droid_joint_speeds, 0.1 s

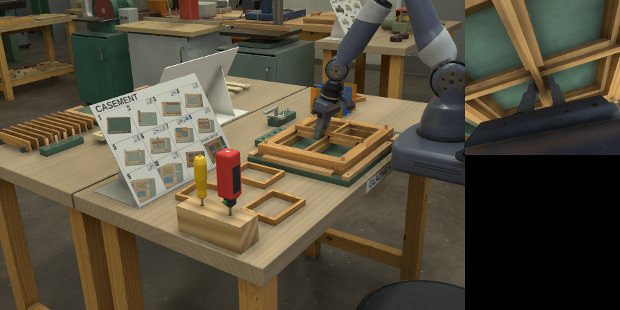R joints -17 34 116 -1 17 18, 419 109 62, 22 6 -97, 0 100 6, 29. Torso joints 571. Base. Camera -342 1530 642, 58 -73 -38, -79 -61 -4

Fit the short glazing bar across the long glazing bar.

[0.01, 0.07, 0.00, 0.02, -0.07, -0.04, 1.00, 0.000, 0.000, 0.000, 0.00]
